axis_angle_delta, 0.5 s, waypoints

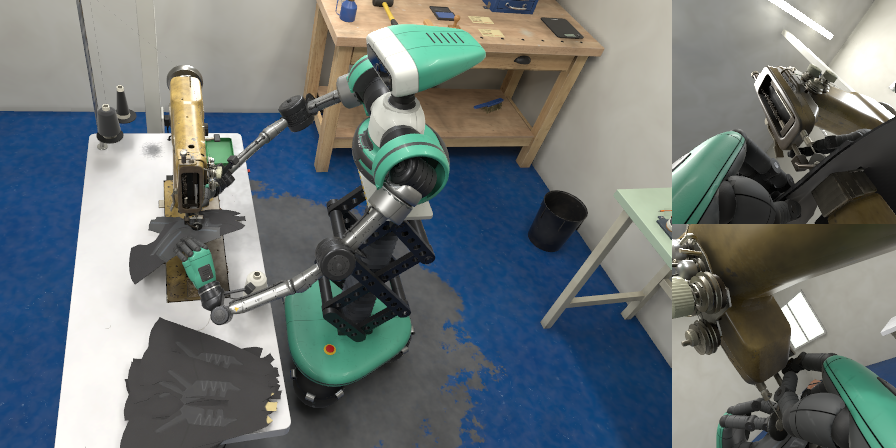R 561 131 218, -12 98 -13, 89 16 42, 0, tips 32 78 94, 29 109 122, 5 40 64, -10 37 58, -22 37 54. L 590 199 190, 48 -86 -16, -8 14 -99, 0, tips 15 -37 126, 22 -52 126, 3 -50 126, -12 -47 122, -27 -49 110. Base. Camera 540 1251 1367, -22 -67 -71, -98 15 16

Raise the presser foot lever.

right position: 1.4 0.2 1.3; rotation: 0.57 -0.79 0.23 0.4; thumb: 0.0 0.0 0.0; index: 0.3 0.3 -0.1; middle: 0.0 0.0 0.1; ring: 0.0 0.0 0.0; little: 0.0 0.0 0.1
left position: 0.0 0.0 0.0; rotation: 0.92 -0.33 0.24 0.2; thumb: 0.2 -2.0 -0.7; index: -0.2 1.3 -0.6; middle: 0.1 0.6 -0.3; ring: 0.0 -0.1 0.0; little: 0.0 0.0 0.0
base: 0.0 0.0 0.0
